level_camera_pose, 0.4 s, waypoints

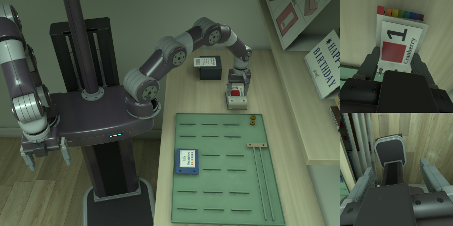R -382 813 655, 0 100 0, -98 0 -18, 94. L 291 1062 1259, 0 100 0, 100 0 -3, 65. Base. Camera 1122, -2 69 73, 100 3 0
R404703414500600500402500482094 L573765565500600500600500497065 B500500500

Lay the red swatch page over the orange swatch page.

L573766565500600500600500497080
